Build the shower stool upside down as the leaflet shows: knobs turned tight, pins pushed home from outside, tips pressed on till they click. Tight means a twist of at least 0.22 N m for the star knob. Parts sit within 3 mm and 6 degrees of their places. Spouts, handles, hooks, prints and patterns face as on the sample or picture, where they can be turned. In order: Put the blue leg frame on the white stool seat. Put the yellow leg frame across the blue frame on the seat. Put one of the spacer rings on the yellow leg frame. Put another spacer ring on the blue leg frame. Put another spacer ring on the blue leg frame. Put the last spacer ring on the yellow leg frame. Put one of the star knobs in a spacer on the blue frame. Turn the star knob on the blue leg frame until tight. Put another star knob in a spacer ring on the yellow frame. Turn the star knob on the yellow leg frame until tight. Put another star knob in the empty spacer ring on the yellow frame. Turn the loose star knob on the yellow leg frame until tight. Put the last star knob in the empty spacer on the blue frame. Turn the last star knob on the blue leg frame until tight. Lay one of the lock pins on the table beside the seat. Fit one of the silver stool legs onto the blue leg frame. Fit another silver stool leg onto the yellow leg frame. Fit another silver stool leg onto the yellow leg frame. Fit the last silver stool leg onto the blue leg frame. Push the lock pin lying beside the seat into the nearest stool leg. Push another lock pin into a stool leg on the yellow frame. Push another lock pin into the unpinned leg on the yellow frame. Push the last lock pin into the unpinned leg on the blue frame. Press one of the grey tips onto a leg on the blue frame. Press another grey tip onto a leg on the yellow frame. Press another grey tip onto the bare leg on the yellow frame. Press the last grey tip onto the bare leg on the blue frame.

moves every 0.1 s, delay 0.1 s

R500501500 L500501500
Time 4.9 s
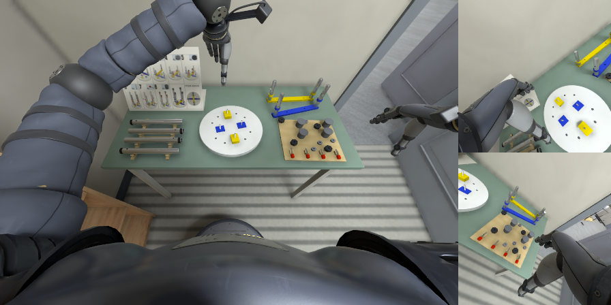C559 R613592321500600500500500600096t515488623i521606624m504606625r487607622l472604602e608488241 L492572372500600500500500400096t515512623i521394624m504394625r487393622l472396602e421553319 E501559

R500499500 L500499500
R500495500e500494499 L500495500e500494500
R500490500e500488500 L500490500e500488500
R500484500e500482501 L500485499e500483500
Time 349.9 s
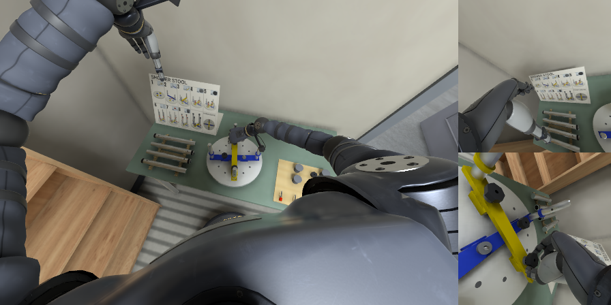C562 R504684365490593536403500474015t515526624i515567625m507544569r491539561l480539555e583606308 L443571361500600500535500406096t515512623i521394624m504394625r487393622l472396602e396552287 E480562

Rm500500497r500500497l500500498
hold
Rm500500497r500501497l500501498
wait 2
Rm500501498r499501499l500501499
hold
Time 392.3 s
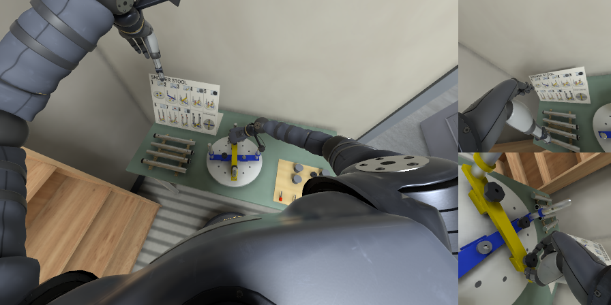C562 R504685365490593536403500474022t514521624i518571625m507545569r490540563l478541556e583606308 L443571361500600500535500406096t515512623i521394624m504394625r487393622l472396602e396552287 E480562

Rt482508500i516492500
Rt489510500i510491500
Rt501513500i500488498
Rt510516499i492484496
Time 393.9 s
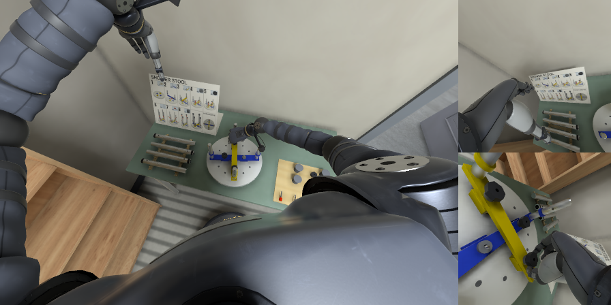C562 R504685366491593536403500474014t514526624i515567626m507545569r490540563l478541556e583606308 L443571361500600500535500406096t515512623i521394624m504394625r487393622l472396602e396552287 E480562

Rt502495500i500504500
Rt494497500i506502500
Rt486502500i513498500
Rt482507500i517493500
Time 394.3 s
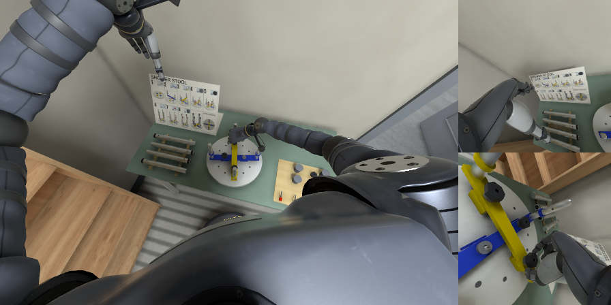C562 R504685365490593536403500474021t510522624i521571626m507545569r490540563l478541556e583606308 L443571361500600500535500406096t515512623i521394624m504394625r487393622l472396602e396552287 E480562

Rt486509500i513491500
Rt496511500i504489499
Rt507514499i495486497
Rt513517497i490482494
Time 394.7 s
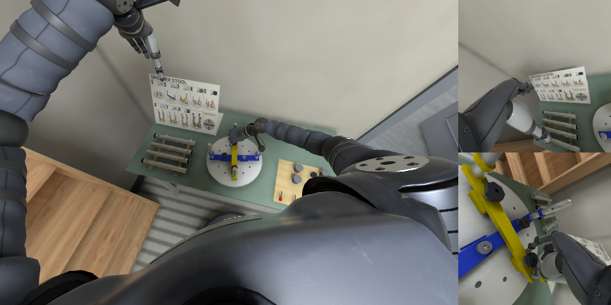C562 R504685365490593536403500474006t499532624i533561626m507545569r490540563l478541556e583606308 L443571361500600500535500406096t515512623i521394624m504394625r487393622l472396602e396552287 E480562

Rt516511499i491485495
Rt515510499i491485495
Rt515510498i491485494
Rt514512496i490485493
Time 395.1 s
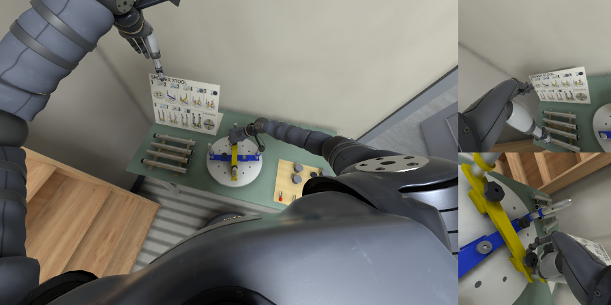C562 R504685365490593536403500474007t503531625i530563626m507545569r490540563l478541556e583606308 L443571361500600500535500406096t515512623i521394624m504394625r487393622l472396602e396552287 E480562

Rt515513496i490484493
Rt516514495i491483493
Rt516516495i493482493
Ri495481493
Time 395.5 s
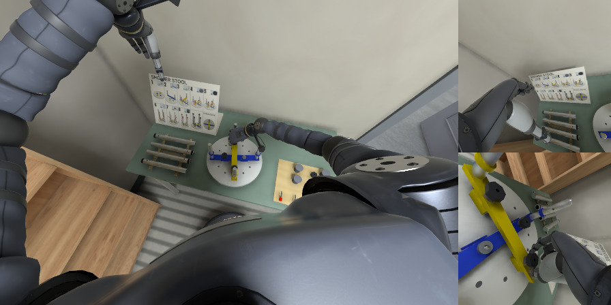C562 R504685365491593536403500474013t509527624i521567626m507545569r490540563l478541556e583606308 L443571361500600500535500406096t515512623i521394624m504394625r487393622l472396602e396552287 E480562

Rt513519494
Rt506499500i496500500
Rt505496500i497503500
Rt504495500i498504500
